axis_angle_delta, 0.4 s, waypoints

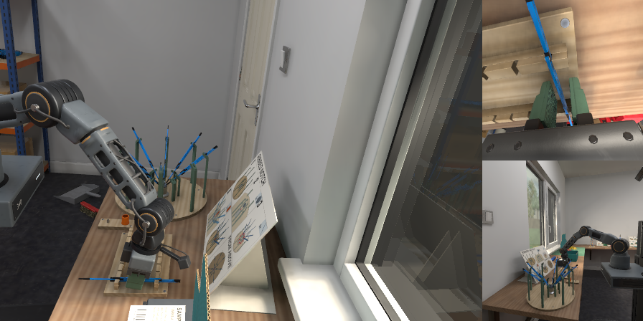R 500 -279 22, -21 2 -98, -9 -100 0, 20. Base. Camera 528 -1009 664, 24 89 -38, 97 -21 13

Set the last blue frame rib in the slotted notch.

position: 0.0 0.0 0.0; gripper: 0.0
base: 0.0 0.0 0.0
